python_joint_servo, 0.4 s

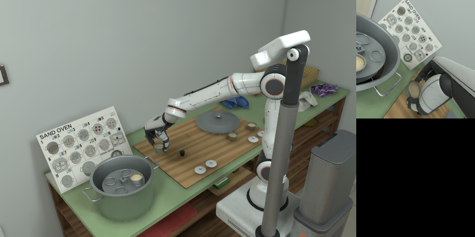R joints -28 -2 123 -46 34 31, 549 198 197, 4 -17 -98, 97 22 0, 27, tips 21 33 176, 22 100 178, 9 64 89, -15 61 80, -31 59 72. Torso joints 470. Base. Camera -504 925 1110, 67 -54 -51, -64 -77 -2
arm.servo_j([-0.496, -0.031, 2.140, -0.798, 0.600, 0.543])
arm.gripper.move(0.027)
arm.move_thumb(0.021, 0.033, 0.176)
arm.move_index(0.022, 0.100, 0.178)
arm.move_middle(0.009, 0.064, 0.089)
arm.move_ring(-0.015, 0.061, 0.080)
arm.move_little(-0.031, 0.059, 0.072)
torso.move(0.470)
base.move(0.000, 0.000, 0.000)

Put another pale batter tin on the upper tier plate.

arm.servo_j([-0.588, 0.062, 1.994, -0.534, 0.540, 0.173])
arm.gripper.move(0.012)
arm.move_thumb(0.022, 0.044, 0.174)
arm.move_index(0.023, 0.090, 0.176)
arm.move_middle(0.009, 0.064, 0.090)
arm.move_little(-0.030, 0.059, 0.072)
